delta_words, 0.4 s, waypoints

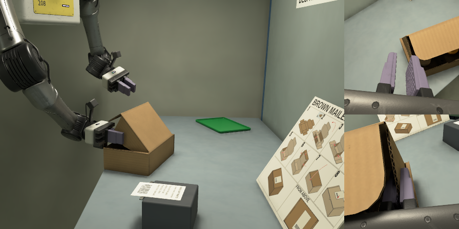R -153 323 1090, 93 7 -37, -37 4 -93, 2. L -154 209 1346, 78 41 -48, -62 35 -71, 18. Base. Camera 1253, 0 22 98, 100 -2 0

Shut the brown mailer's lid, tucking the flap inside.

R right 0 tipaway 0 close 2 L left 3 up 28 near 26 tipaway 14 cw 9 tipleft 4 open 34 B500500500
